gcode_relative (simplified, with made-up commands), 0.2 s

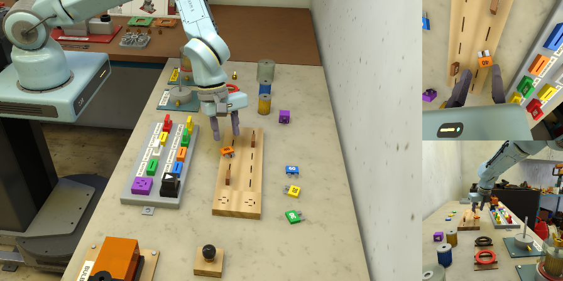R 625 -248 76, 18 -27 -95, -85 -53 -1, 39. Camera 709 -975 620, -11 79 -61, 99 14 0

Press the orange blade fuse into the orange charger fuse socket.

G91 G1 X-3.4 Y8.5 Z1.7 A-6.8 B-3.8 C0.2 S38.7
